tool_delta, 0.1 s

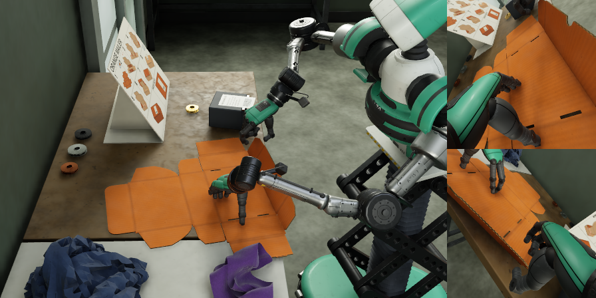R 104 960 1468, -10 99 -6, -88 -11 -45, 34, tips 16 13 109, 15 80 111, 6 44 75, -10 40 67, -21 39 60. L 31 997 1207, -3 100 2, 38 3 -92, 96, tips 16 13 122, 21 -105 124, 4 -107 125, -13 -107 122, -28 -104 102. Base. Camera 1011, 0 56 83, 100 -1 0

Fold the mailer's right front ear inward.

R500502502500500500500t500500500i500500500m500500500r500500500l499500500 L502501516499502502493t496495501i500500500m504503502 B500500500
